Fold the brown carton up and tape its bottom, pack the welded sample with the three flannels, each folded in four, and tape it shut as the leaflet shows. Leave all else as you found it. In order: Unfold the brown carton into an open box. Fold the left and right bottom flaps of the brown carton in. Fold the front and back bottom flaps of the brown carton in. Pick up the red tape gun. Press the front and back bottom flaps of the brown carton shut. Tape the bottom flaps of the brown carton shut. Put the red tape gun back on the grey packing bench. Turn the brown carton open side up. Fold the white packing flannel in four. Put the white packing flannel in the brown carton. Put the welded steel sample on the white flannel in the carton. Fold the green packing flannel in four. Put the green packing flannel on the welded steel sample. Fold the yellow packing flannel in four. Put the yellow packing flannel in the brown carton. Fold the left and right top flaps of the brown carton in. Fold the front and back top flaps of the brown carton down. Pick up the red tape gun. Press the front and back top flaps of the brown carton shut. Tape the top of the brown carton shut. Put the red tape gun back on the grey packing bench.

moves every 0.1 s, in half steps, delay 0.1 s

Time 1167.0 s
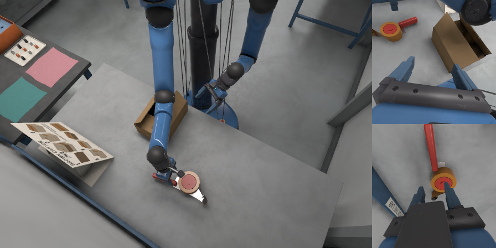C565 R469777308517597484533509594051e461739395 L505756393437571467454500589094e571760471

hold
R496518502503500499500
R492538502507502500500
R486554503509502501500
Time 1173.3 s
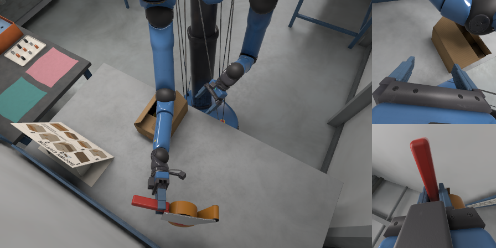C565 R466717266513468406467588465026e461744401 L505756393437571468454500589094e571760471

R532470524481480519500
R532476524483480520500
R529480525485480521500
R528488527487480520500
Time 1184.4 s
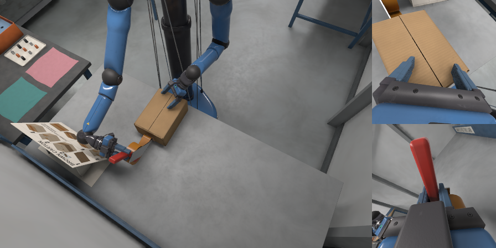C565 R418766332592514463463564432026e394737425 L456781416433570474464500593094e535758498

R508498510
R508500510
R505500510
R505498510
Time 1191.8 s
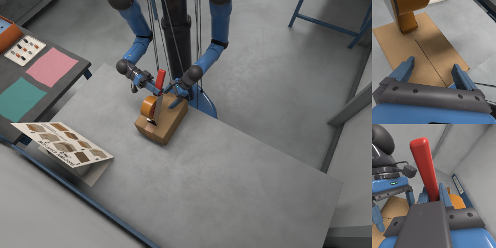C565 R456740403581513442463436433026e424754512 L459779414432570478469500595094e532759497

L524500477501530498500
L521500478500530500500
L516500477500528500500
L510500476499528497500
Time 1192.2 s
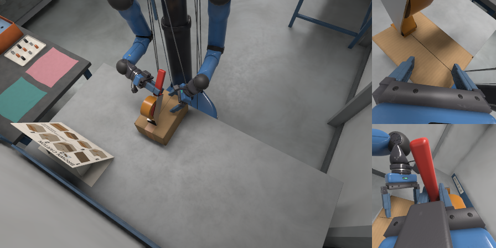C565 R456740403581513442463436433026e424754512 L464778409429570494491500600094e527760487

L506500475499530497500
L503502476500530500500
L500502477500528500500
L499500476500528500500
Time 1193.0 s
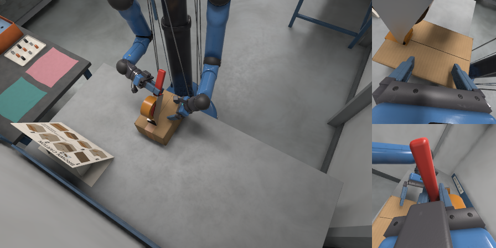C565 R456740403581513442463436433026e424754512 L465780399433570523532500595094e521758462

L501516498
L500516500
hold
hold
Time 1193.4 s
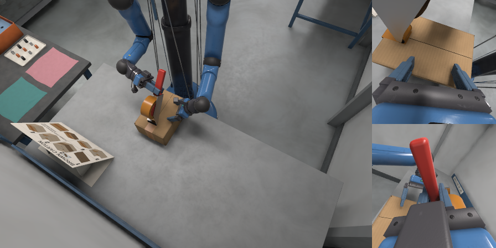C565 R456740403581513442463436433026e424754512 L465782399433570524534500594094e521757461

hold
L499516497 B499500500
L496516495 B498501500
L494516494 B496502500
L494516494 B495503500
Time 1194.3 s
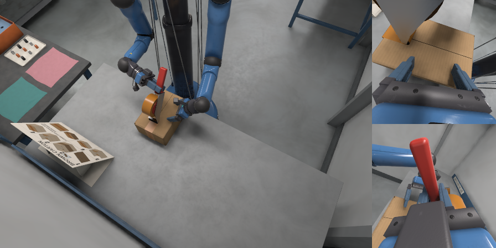C565 R458740406581513442463436433026e425754514 L465782399433570525534500594094e522756461

L489516484 B491505500
L488516481 B490506500
L488516478 B489506500
L488516478 B489507499
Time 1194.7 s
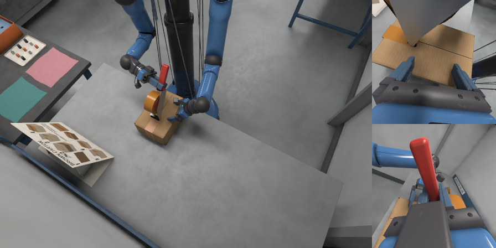C565 R460740410581513442463436433026e428754519 L465782399433570525534500594094e523755461

L486516477 B488507499
L484516476 B487507500
L485516474 B487507500
L485516474 B487508500
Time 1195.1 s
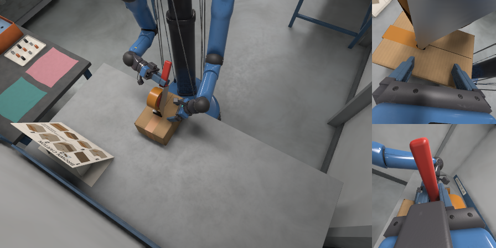C565 R463740416581513442463436433026e431754524 L465782399433570525535500594094e524753461

L484516473 B486508500
L485516472 B485508500
L484516473 B486508500
L482516472 B486508500
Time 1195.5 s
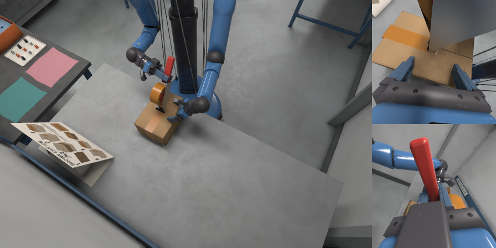C565 R467740422581513442463436433026e434754530 L465782399433570525535500594094e525750461

L482516472 B486508500
L484516473 B486508500
L484516473 B486508499
L485516472 B486508499
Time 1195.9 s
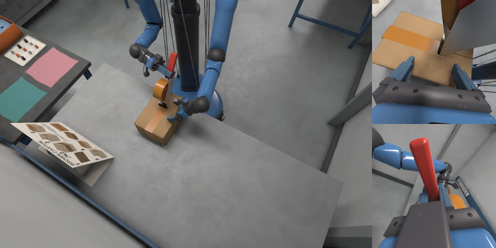C565 R470740429581513442462436433026e438754537 L465782399433570525535500594094e526746461

L485516474 B487507500
L487516475 B487507500
L486516477 B488507500
L485516479 B489507500
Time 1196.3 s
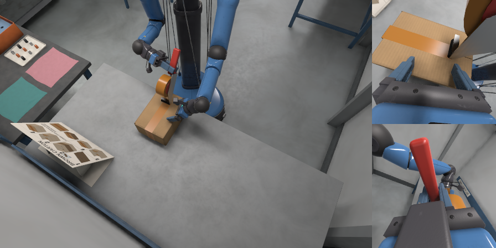C565 R473740435580513442462436433026e441754543 L465782399433570525535500594094e527742461

L488516478 B489506500
L489516479 B489506500
L489516484 B491505500
L490516486 B492504500
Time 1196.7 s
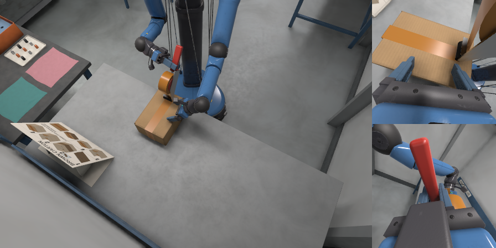C565 R476740440580513442462436433026e444754548 L465782399433570525535500594094e528737461

L491516485 B493504500
L492516486 B494504500
L495516490 B495503500
L495516492 B495502500
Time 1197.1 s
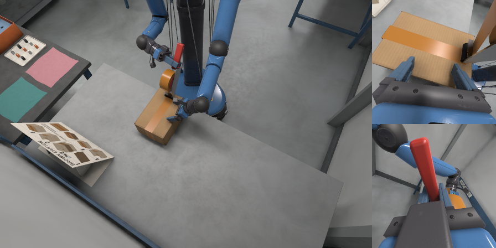C565 R477740442580513442462436433026e446754551 L465782399433570525535500594094e528733460

L495516497 B496502500
L497516498
hold
hold
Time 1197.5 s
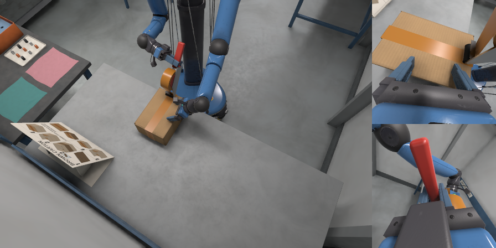C565 R478740444580513442462436433026e446754553 L465782400433570525535500594094e528732460

hold
hold
hold
R502502501497500501500 L499502497500500500500
R506506506494500501500 L499504497
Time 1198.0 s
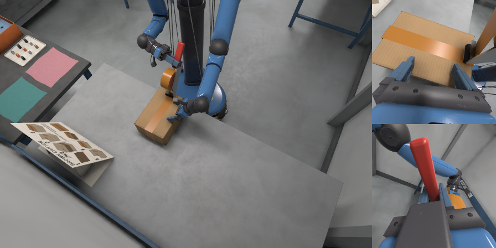C565 R478740444580513442462436433026e446754553 L465782399433570525535500594094e528732460

R510512514491500504500
R512516522489500507500
R515520528486500508500 L501506503
R519522530483498508500
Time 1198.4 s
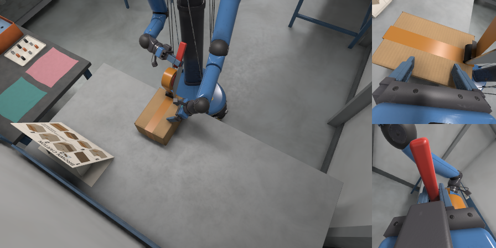C565 R480742447580512441465429439026e446752559 L465782399433570525535500594094e528732460

R519522530483498508500
R517522529486500508500
R517522529486500508500
R519522530486500508500
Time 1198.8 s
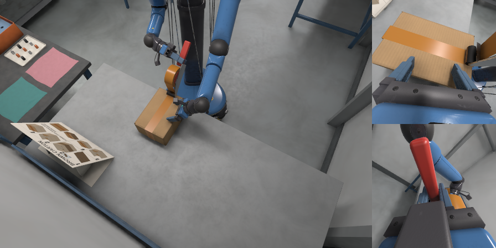C565 R484747454579509440471419449026e443747568 L465782399433570525535500594094e528731460

R517526529485500509500
R515530526482500510500
R512534522482500510500
R511534521484500511500
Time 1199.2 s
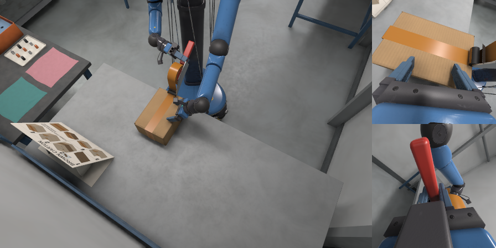C565 R488753460579507439477410462026e436742576 L465782399433570525535500594094e528732460

R512536519485500509500
R512538519485500509500
R510538518485500509500
R508538517486500508500
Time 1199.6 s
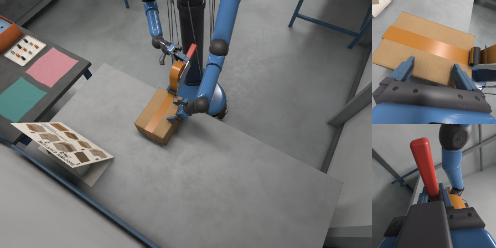C565 R490759464578504438485404475026e427740577 L465782399433570525535500594094e528731460

R509540515486500508500
R509542515488500509500
R509542512489498507500
R506542509487498506500
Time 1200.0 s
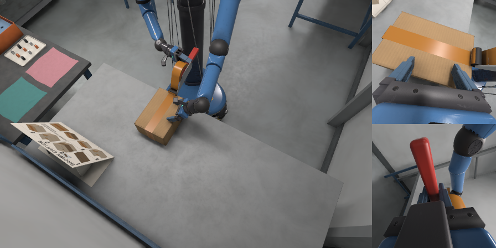C565 R492769468578501437494401492026e418740574 L465782399433570525535500594094e528731460

R504544505486500508500
R503544502485500509500
R504542500485500509500
R503542499486500508500
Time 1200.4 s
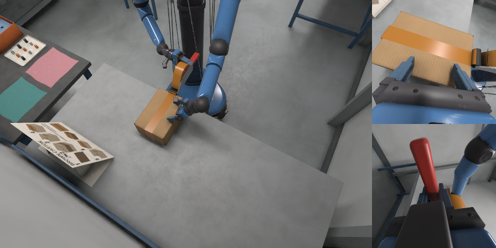C565 R493778471578498437503400507026e416742570 L465782399433570525535500594094e528732460

R501544498486500508500
R500544496486500508500
R500542493486500508500
R501542491488500509500
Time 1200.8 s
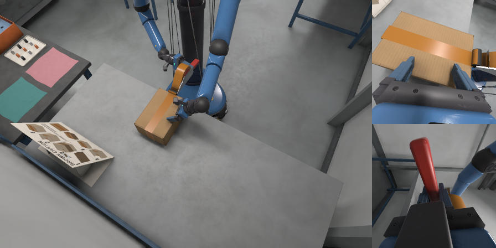C565 R493786471578495438511403521026e417745566 L465782399433570525535500594094e528732460

R499542490488500509500
R497542489489498507500
R497542489492498505500
R496544491496500502500
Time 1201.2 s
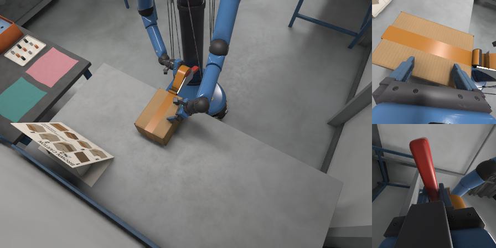C565 R493797469579492439520410538027e424749561 L465782399433570525535500594094e528731460

R496544491496500502500
R497544489497500501500
R499538490496498502500
R498538492496500502500
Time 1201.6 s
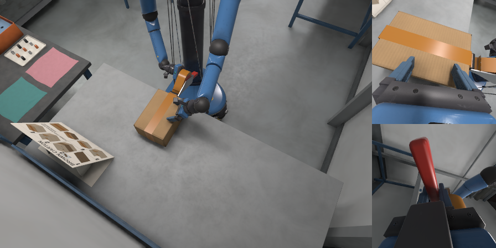C565 R492807468579491439523413544026e429753555 L465782399433570525535500594094e528732460

R500534493496500502500 L500506500
R500528493
R500522493497500501500
R499514494
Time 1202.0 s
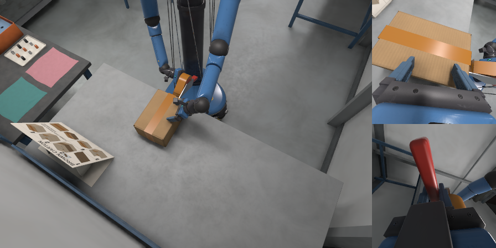C565 R492815467579491440525415546026e433756548 L465782399433570525535500594094e528731460

R500504496
hold
hold
L500508500
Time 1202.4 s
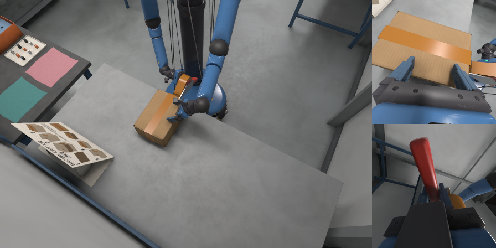C565 R492817467579491440526415547026e433757546 L465782399433570525535500594094e528731460

L500512500
R496492495501498498500 L500514500
R492486495505498496500 L500516500
R494476494509498494500
R498466496512498491500
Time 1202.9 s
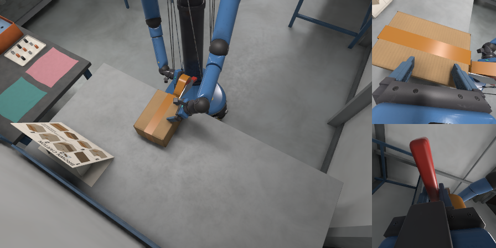C565 R491817467580491440525415546026e435756547 L465782399432569525535500594094e528731459

R500458500516500489500
R502454501517500487500
R502452501517500487500
R502452501517500487500
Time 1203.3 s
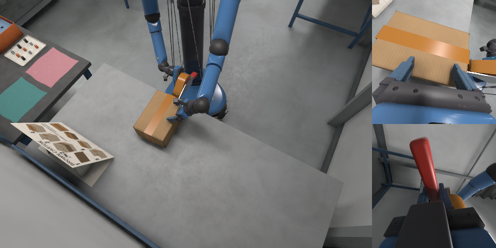C565 R491809469580493440518408535026e432753555 L465782399432569525535500594094e528731459

R501452498516500489500
R500452496518500490500
R499452494518502490500
R499454494516502489500
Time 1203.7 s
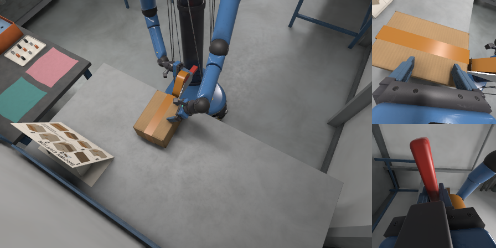C565 R492801470579495439511403522026e428749563 L465782399432569525535500594094e528731459

R499454494516500489500
R497454493516500489500
R497456493515500491500
R498458492515500491500
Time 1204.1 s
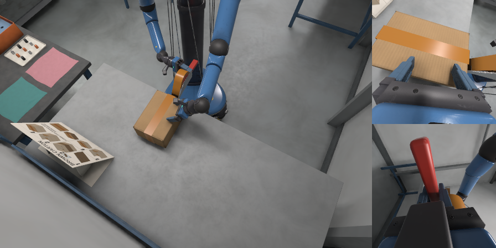C565 R491790469579499439502400504026e425746568 L465782399432569525535500594094e528731459

R496458491515500491500
R495462490515500491500
R493462489516500489500
R493462489515500491500
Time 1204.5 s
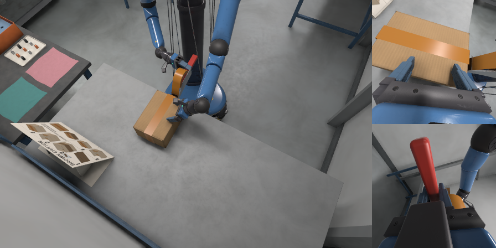C565 R491782468579502439494401490026e427744572 L465782399432569525535500594094e528731459

R493462489515500491500
R494464487517500492500
R496466488514500492500
R495468490511500493500
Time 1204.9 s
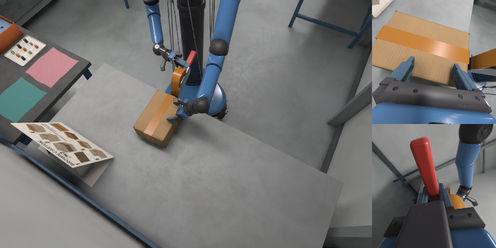C565 R490774466579505439487404475026e432742575 L465782399432569525535500594094e528731459

R495476492509500494500
R497484493505500496500
hold
hold
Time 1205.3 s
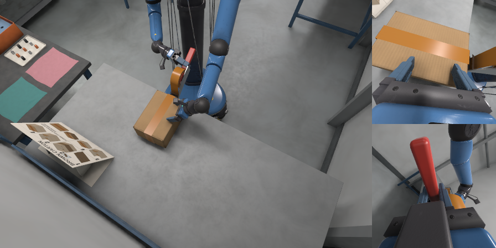C565 R489769465580506440482407468026e435742576 L465782399432569525535500594094e528731459

R499498497
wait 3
R500500496
hold
R500500496497500501500
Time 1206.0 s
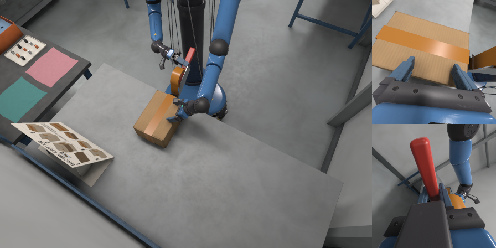C565 R489769464580506440482407467026e435742575 L465782399432569525535500594094e528731459

hold
R499498497496500502500
hold
R499496497 L499518502
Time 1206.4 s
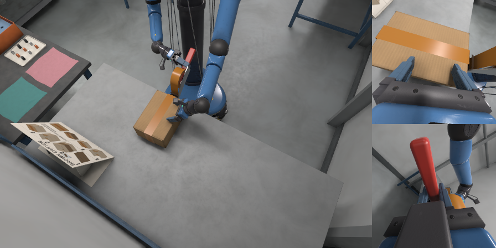C565 R489769464580506440483407468026e435742575 L465782399432569525535500594094e528731459

R496494495501500498500
R494488491505500496500 L501520503
R492482486508500495500
R492478483510500495500
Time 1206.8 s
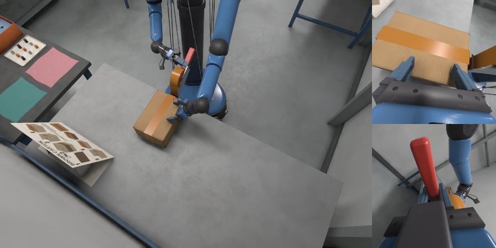C565 R488768463580506440482407467026e437743575 L465782399432569525535500594094e528731459

R489476484514498492500
R488474481514498492500
R487474480514500492500
R487474480514500492500
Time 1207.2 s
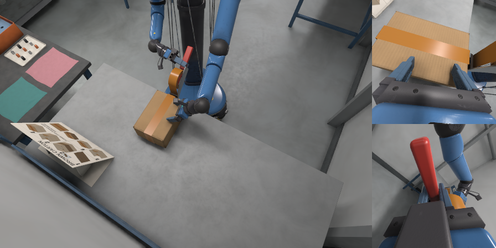C565 R486762460581508441476414455026e442744573 L465782399432569525535500594094e528731459

R488474478514498492500
R489476477514498492500
R488478474514500492500
R486478473514500492500
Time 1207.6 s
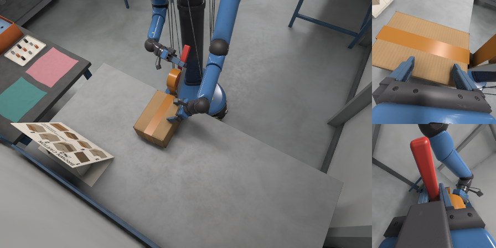C565 R484758456582510443472421446026e446747568 L465782399432569525535500594094e528731459

R488478474515500491500
R488478474514500490500
R488480474512500491500
R486482473513502494500
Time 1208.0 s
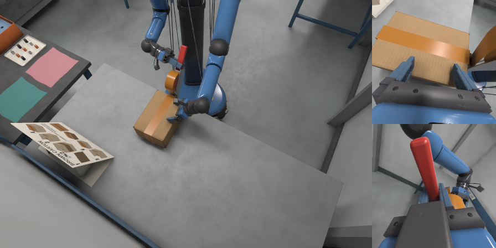C565 R481752451583512445466432435026e448751561 L465782399432569525535500594094e528731459

R486484473513500494500
R488488474508500495500
R490492478504500498500
R493496484
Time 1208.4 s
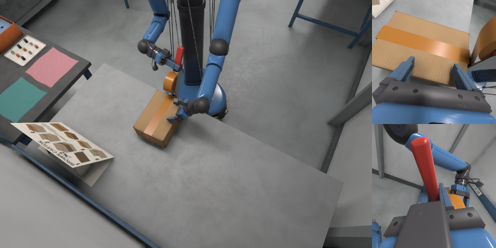C565 R478749446583514446462443427026e448754554 L465782399432569525535500594094e528731459

hold
hold
R499500497 L500510500
R503498502 L502496501
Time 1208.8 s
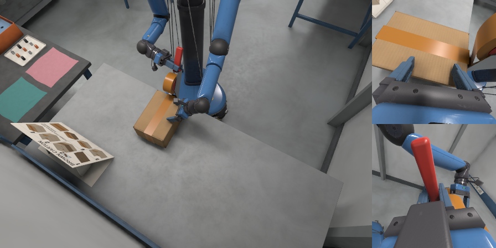C565 R478748445584514447462445426026e447755552 L465782399432569525535500594094e528731459

R506494509 L506476501
R508488517 L514458504500498500500
R509480520 L534460517501492503500
R508470514 L552472530501488503500
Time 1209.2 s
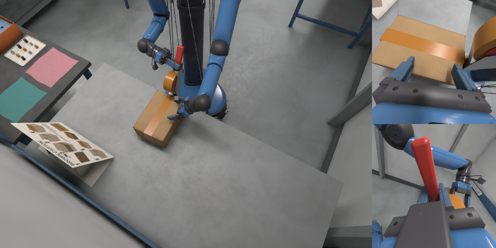C565 R479747447583514446462443427026e448753555 L467776399432569524533500594094e529733461

R504464505 L562480533500486504500
R501466498498500499500 L562484533501486506500
R499466494 L559488534504484505500
R499464494 L556488539501484506500
